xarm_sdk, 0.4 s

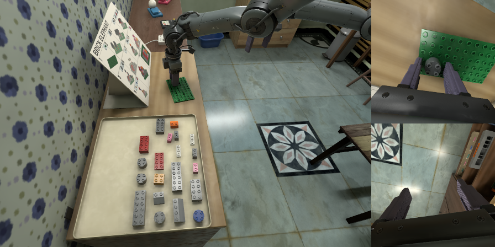R 463 7 127, 0 0 -100, 0 100 0, 94. L 520 421 27, 0 0 -100, -99 17 0, 46. Base. Camera -139 708 609, 54 -29 -79, -45 -89 3
right.set_servo_cartesian([463.2, 6.5, 127.3, -180.0, 0.0, 180.0])
right.set_gripper_position(850)
left.set_servo_cartesian([520.1, 420.5, 27.1, -179.9, 0.0, -99.6])
left.set_gripper_position(416)
base.move(0.0, 0.0, 0.0)

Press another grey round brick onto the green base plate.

right.set_servo_cartesian([463.2, 6.6, 127.3, -180.0, 0.0, 180.0])
left.set_servo_cartesian([482.0, 451.6, 51.6, -179.8, 0.1, -101.0])
base.move(0.1, -0.2, 0.0)
